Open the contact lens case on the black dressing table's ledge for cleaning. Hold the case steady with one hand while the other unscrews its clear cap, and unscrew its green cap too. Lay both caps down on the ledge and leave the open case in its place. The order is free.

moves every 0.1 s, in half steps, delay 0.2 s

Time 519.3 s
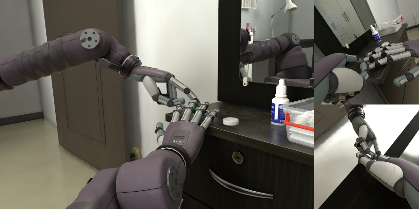C512 R517563401532561572515422560046t576599597i535654616m506667621r477656616l448632599e450564267 L507547423528593478406531513000t535411605i527375637m505469567r491471561l479469556e378521424

Li509536509
Ri502506493m497496504 Lt500502504i509536509
hold
Rm497495505r499500501l500499501 Lt499502504
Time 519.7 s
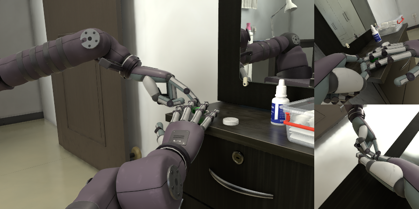C512 R517563401533561572514422560046t576599597i535653616m506667620r477656616l448631600e450564266 L507547423528593477406531512000t535412605i530376637m505469567r491471561l479469556e378521424

hold
Ri501506492m496495506 Li508536509
Rm496494506r500499500l500498501
R499508513i501507492m496495506r500499501l501498501 L494542471
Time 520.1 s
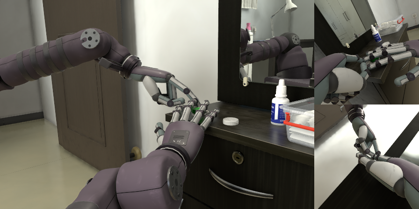C512 R517563401533561572514422560046t576599597i535653616m506667620r475659614l448631600e450564266 L507547423527593477406531512000t534411605i530376637m505469567r491471561l479469556e378521424

R498508509i501503497r501498502 L495540476t500502502
R496508499485500511500i500497505l500501500 L498538485t500499498
R492504488i499495506m497497503l500501499 L500536492t500498497
R488504478r502498502l500501499 L500534494i504536509
